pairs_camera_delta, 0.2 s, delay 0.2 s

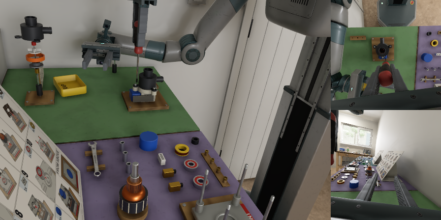R -217 -139 896, 5 49 -87, -99 -6 -9, 50. L -84 -218 912, -10 87 48, 42 47 -78, 29. Base. Camera 484, 10 -87 -48

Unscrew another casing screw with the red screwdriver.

R: position x=+0 y=+0 z=+0 | L: position x=-5 y=-6 z=+13 rotation rx=-6.4 ry=+55.5 rz=+30.3 grip=-27 | base forward=+0 left=+0 turn_left=+0.0
